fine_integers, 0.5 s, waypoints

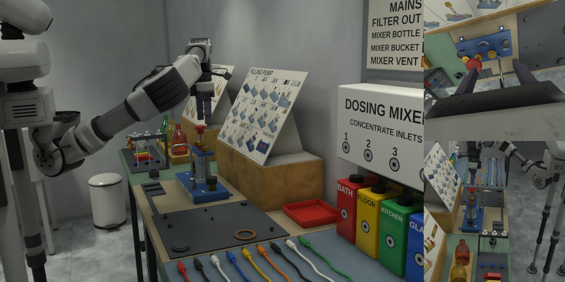R 688 127 257, 0 0 -100, 0 -100 0, 77. Base. Camera 315 -1135 485, 29 93 -23, 95 -31 -5
68760,12672,25724,-31415,73,-54,7654,0,0,0

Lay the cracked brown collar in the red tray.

68416,-2148,20401,-31430,78,-36,7654,-3,2,0
